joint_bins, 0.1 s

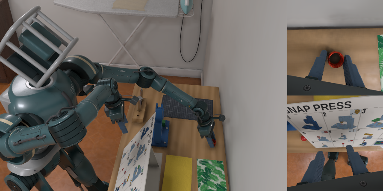R joints 123 4 -97 110 -76 70 -100, 325 91 306, 23 15 -96, 42 -91 -4, 45. L joints 71 41 -94 44 -89 44 4, 647 423 21, 41 -1 -91, 0 -100 1, 33. Torso joints 388. Base. Camera 743 -738 1173, -30 73 -61, 92 38 1

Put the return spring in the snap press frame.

128 128 128 128 128 128 128 103 128 128 128 128 128 128 128 2 128 128 128 128
